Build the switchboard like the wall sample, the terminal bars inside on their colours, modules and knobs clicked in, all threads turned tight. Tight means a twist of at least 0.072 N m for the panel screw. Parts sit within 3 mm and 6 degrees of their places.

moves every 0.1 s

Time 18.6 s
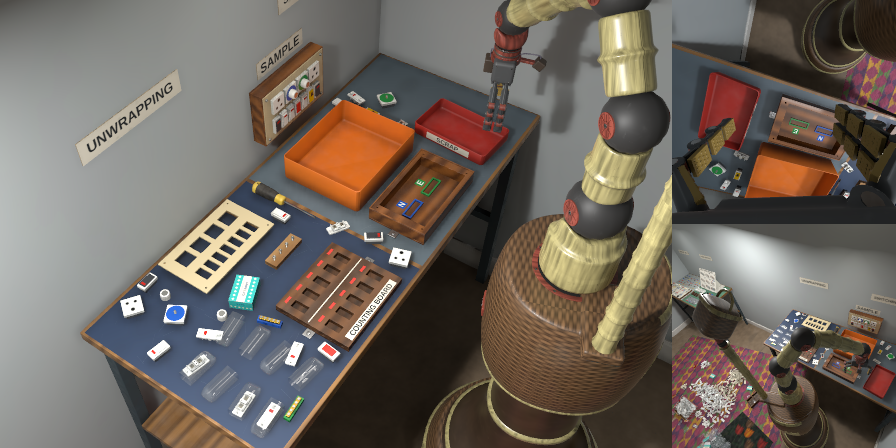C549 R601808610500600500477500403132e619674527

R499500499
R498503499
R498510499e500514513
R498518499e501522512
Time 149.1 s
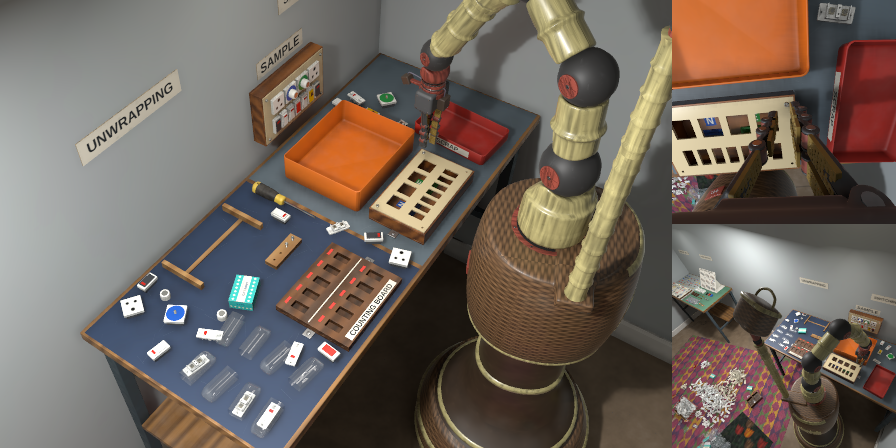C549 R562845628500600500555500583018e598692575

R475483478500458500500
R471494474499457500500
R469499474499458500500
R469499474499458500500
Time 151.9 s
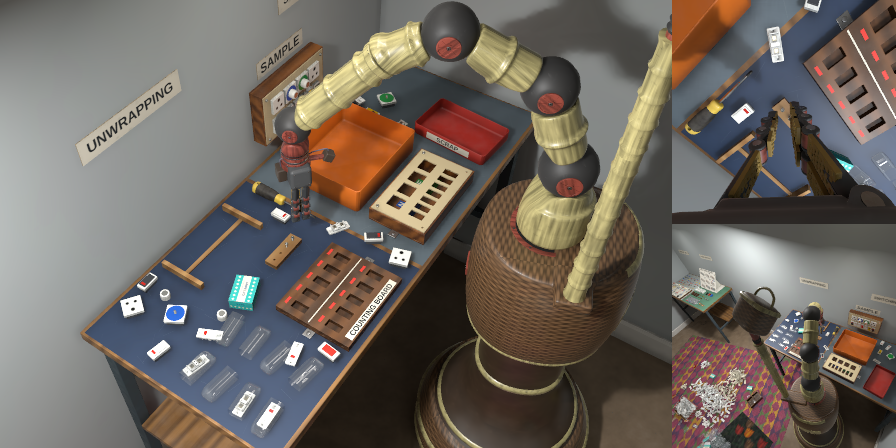C549 R476842556501600501540501408018e555704543

R476515480499458500500
R483526486499464501500
R491533493500473501500
R498528498500484501500
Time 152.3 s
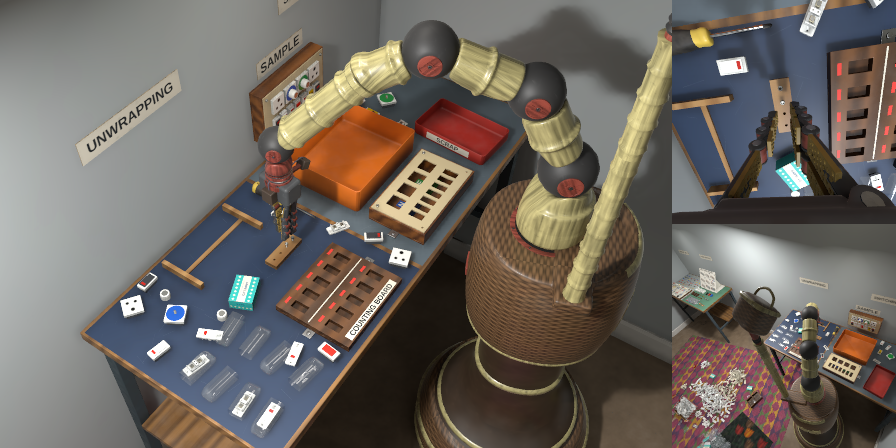C549 R468852550501600501579500439018e547713541

R502514500
hold
R502497501
hold
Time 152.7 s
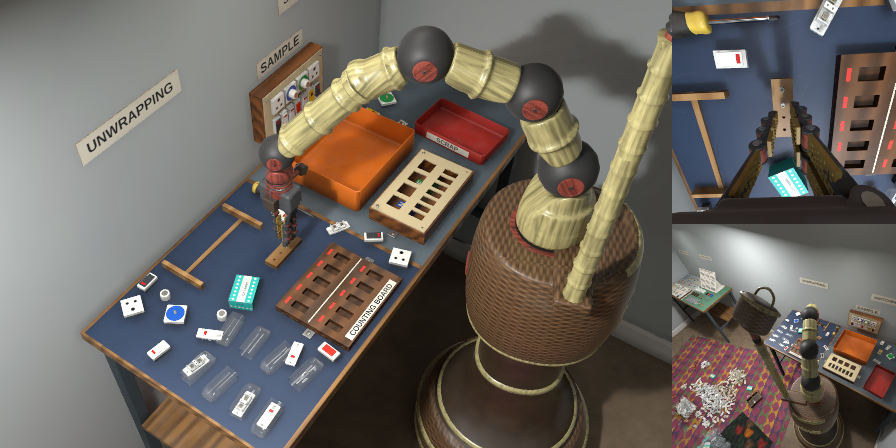C549 R468855549500600501583500444018e545714541

hold
hold
R501499502
hold
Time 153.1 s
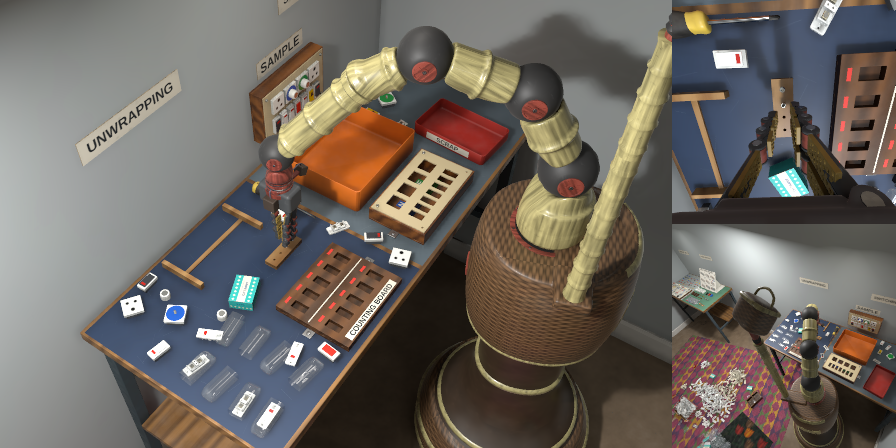C549 R468856550500600501583500444018e545715541

hold
hold
R501507501
R501515501
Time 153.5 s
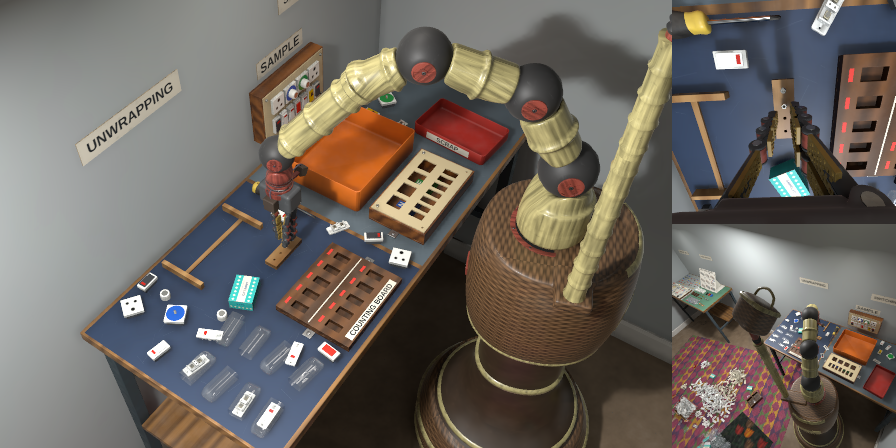C549 R468858550500600501583500444018e545715541

R502519501
R500513501
R501507501
R502501501
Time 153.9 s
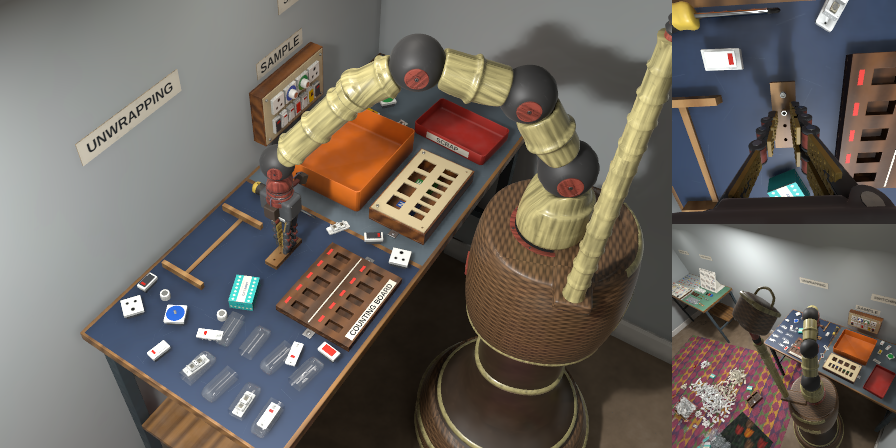C549 R468863550501600501583500444018e542719541

hold
hold
hold
R501498501500499500482
hold
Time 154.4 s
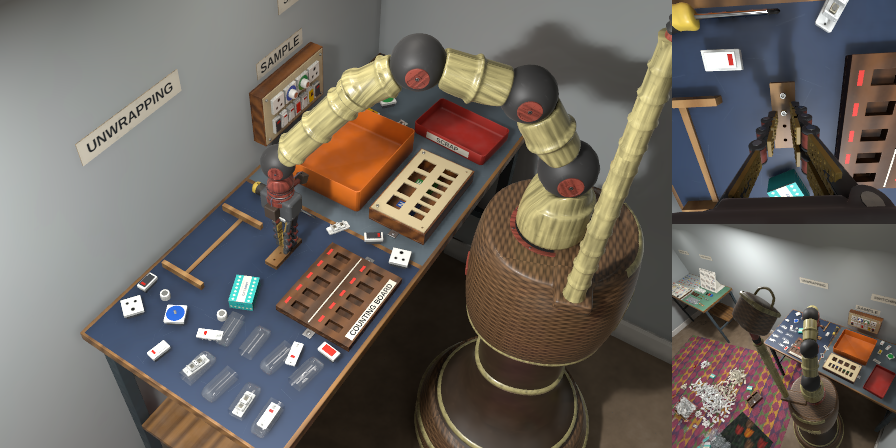C549 R468863550500600501583500444018e542719541

R501498500
hold
hold
hold
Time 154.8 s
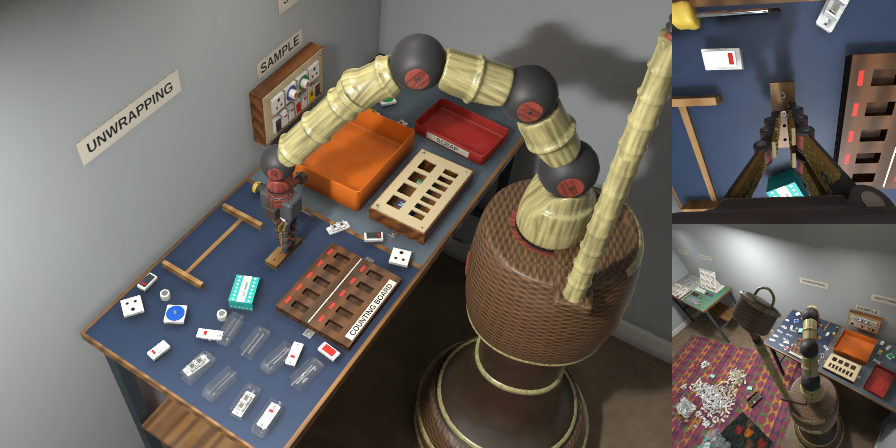C549 R468863550500600501583500444008e542719541

hold
hold
hold
hold
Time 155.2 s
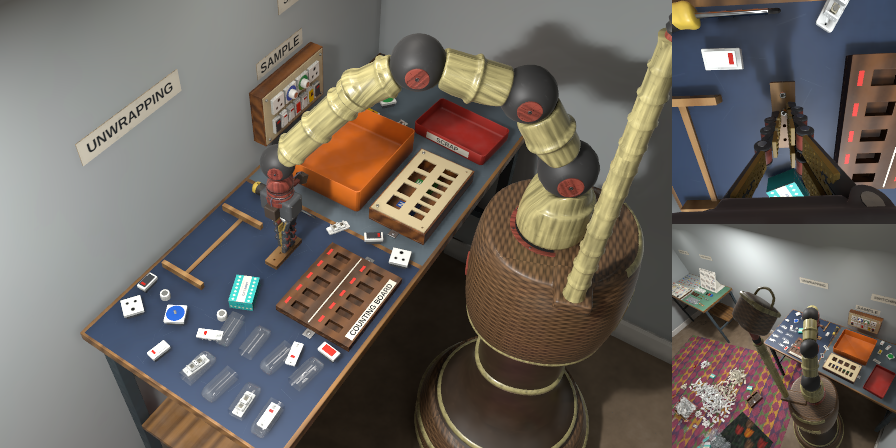C549 R468863550500600501583500444008e542719541

R501489501
R501472501
R503453502500498501500
R507440503499496500500
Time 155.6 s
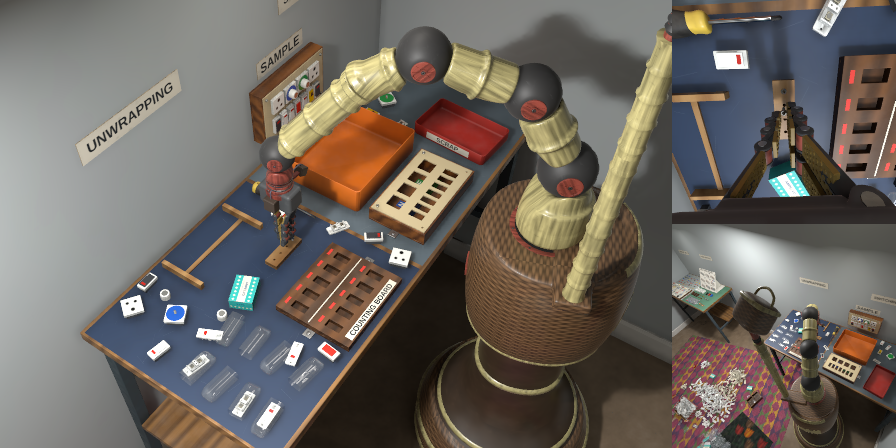C549 R468854550500600501583501445007e546713541

R520444509499493500500
R537458518500492499500
R553478526500491499500
R560491530500491499500
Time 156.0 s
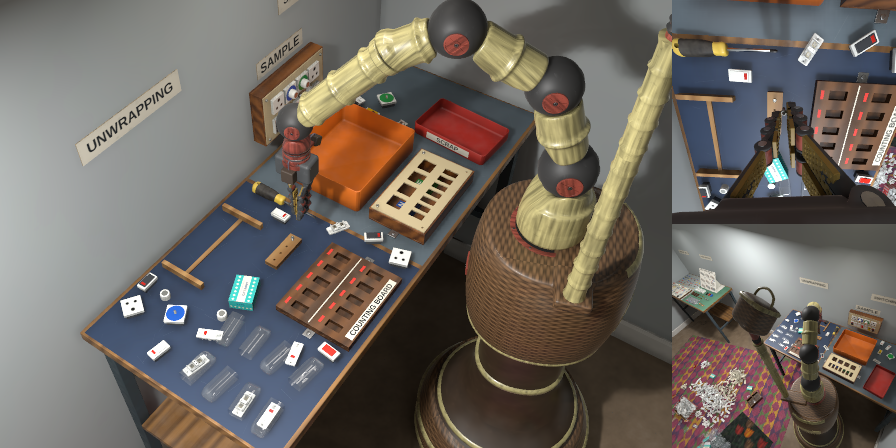C549 R481837556499600500589501454007e561699543

R563499531500491499500
R563500530500491499500
R563500530501492499500
R563500530501492499500
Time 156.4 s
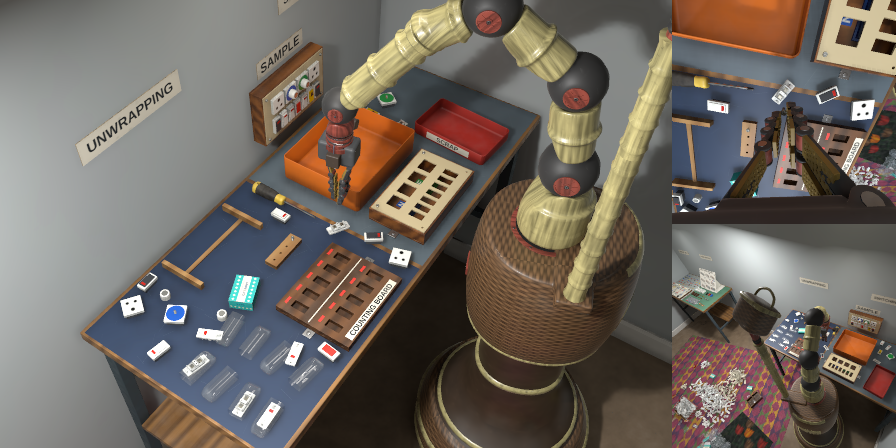C549 R505837568499600500594501465007e576692547

R563500530501491499500
R563499530500491499500
R563499531501491499500
R563500531501491499500
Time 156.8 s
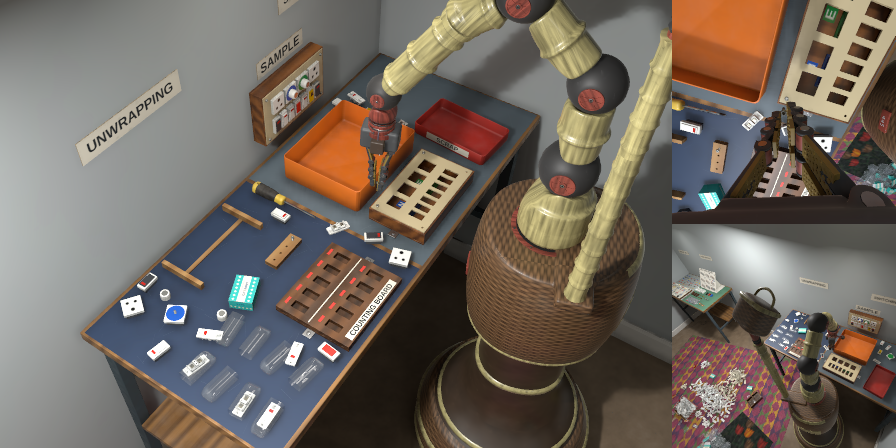C549 R530837580499600500597501477007e590687551

R563500530501491498500
R563500530501491498500
R563500530501492499500
R563500530501492499500
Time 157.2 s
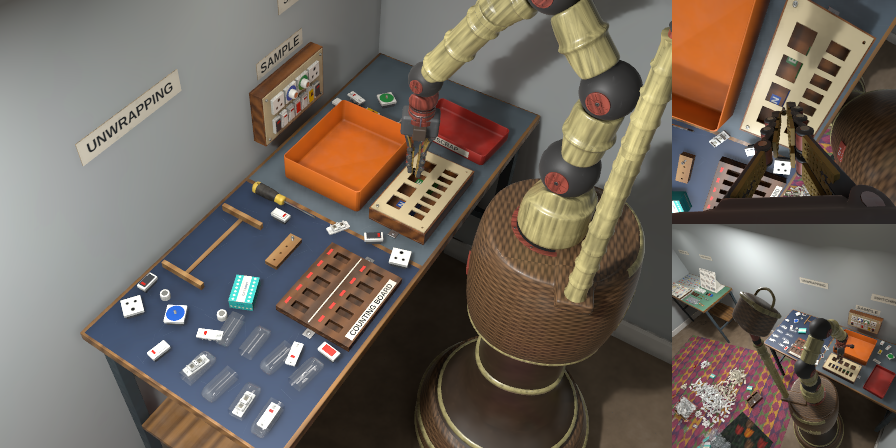C549 R555837592499600500599501489007e603684553

R563499530501491499500
R563499530501491498500
R561506529501491498500
R557516527501491498500
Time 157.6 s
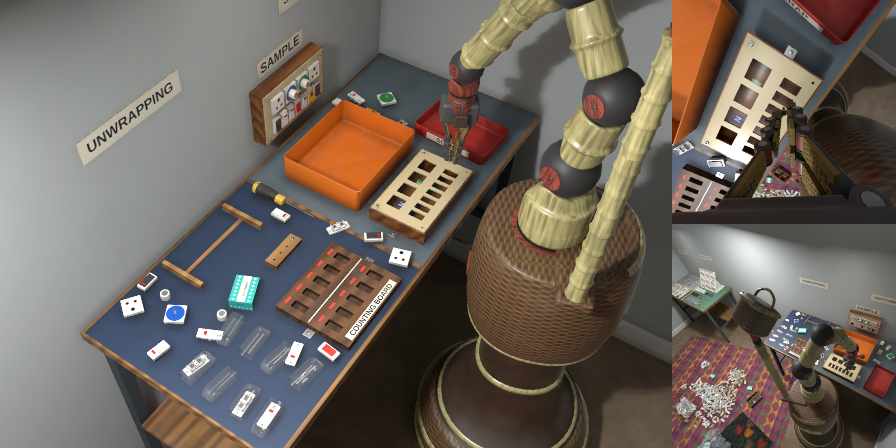C549 R579838604498600500600502501007e612683555

R544527520501493498500
R525534512501495498500
R510530504
R502516500
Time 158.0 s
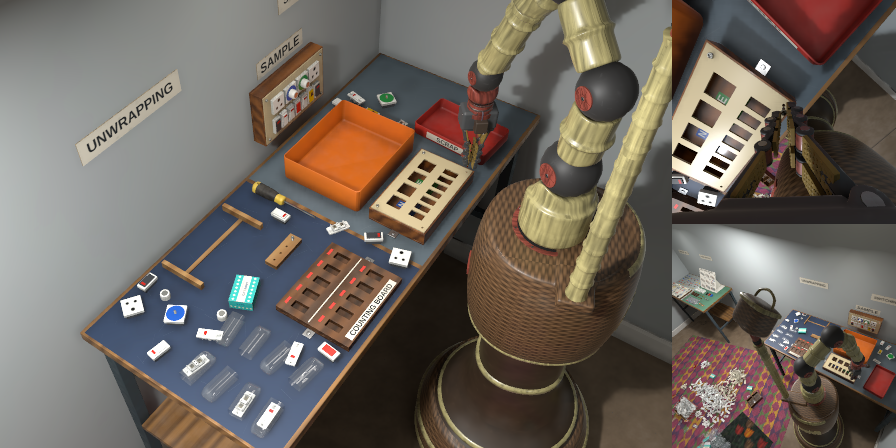C549 R591850610500600499600500508007e611688566

hold
hold
hold
hold
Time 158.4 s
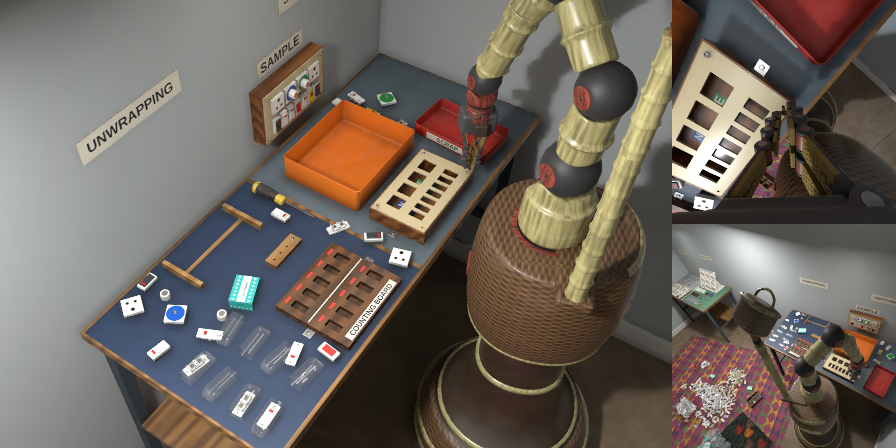C549 R591851610500600500600500508007e611689567

hold
hold
hold
R500498498
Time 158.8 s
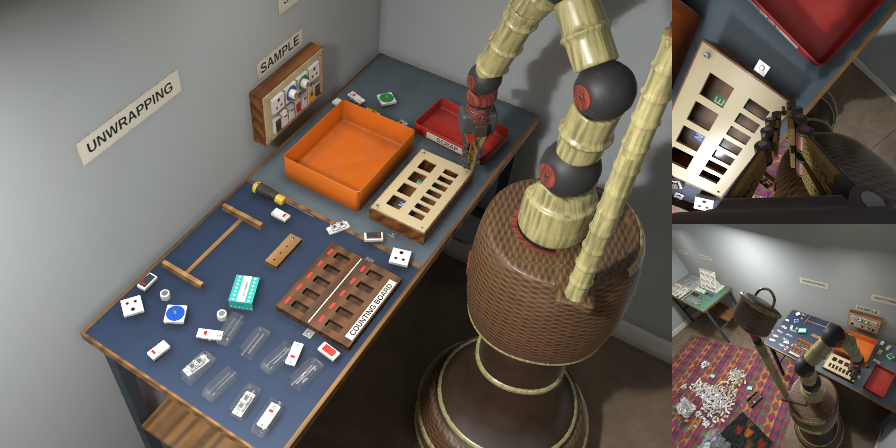C549 R591851610500600500600500508007e610689567

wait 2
R501499499
hold
R501501499
R501503498
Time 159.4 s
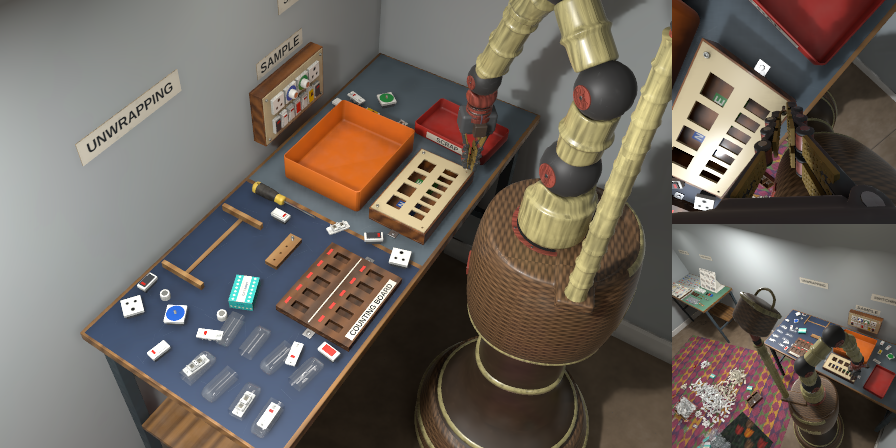C549 R591851610500600500600500508007e610689567

R501505498
R501505498
R501505499
R501505499
